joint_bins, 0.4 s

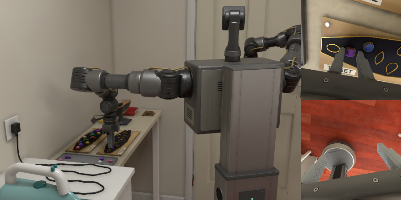R joints 122 39 -123 106 -73 21 153, 513 -320 223, 0 0 -100, 0 -100 0, 110. L joints 96 66 -118 107 -67 -4 15, 425 476 32, 0 0 -100, 91 -41 0, 27. Torso joints 721. Base. Camera -1220 581 679, 95 -18 -24, -19 -98 -2

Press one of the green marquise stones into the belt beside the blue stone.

128 128 128 128 128 128 128 255 139 134 133 138 114 132 132 62 128 128 128 128
